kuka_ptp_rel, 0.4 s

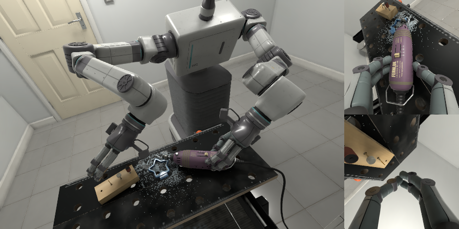R joints -18 110 46 102 -136 96 -124, 662 -597 92, 27 -83 -49, 73 -16 66, 0, tips 0 -6 145, 12 3 146, -12 3 146. L joints 98 -15 -51 55 79 -75 17, 717 -284 35, -10 -73 -68, -78 48 -40, 42, tips 0 30 145, 12 -28 146, -12 -30 146. Torso joints 49. Camera 988 -438 466, -76 17 -63, 34 93 -16

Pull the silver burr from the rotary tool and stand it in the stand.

R: PTP_REL {A1 -1.84, A2 -0.16, A3 6.96, A4 -2.42, A5 11.09, A6 3.21, A7 7.33}
L: PTP_REL {A1 -0.01, A2 -0.03, A3 -0.01, A4 -0.08, A5 0.01, A6 0.02, A7 -0.04}
L: GRIP(27.1)
